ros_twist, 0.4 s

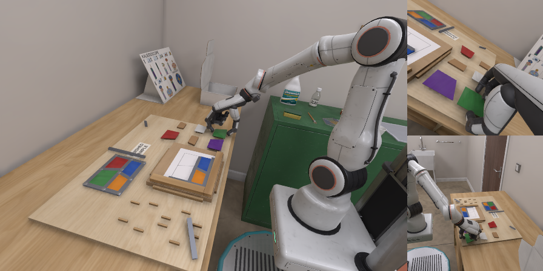R 443 -282 26, -1 11 -99, 100 -1 -1, 36, tips 21 27 165, 21 106 166, 9 62 105, -14 58 94, -30 56 85. Base. Camera 391 541 484, 13 -85 -51, -97 -22 12

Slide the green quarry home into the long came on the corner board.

twist: {linear: {x: -0.001, y: 0.002, z: -0.024}, angular: {x: 0.00, y: 0.00, z: 0.00}}
gripper: {position: 0.028}
thumb: {thumb_x: 0.004, thumb_y: 0.015, thumb_z: -0.027}
index: {index_x: 0.005, index_y: -0.016, index_z: -0.024}
middle: {middle_x: 0.000, middle_y: 0.000, middle_z: 0.000}
ring: {ring_x: 0.000, ring_y: 0.000, ring_z: 0.000}
little: {little_x: 0.000, little_y: 0.000, little_z: 0.000}
cmd_vel: {linear: {x: 0.000, y: 0.000}, angular: {z: 0.000}}
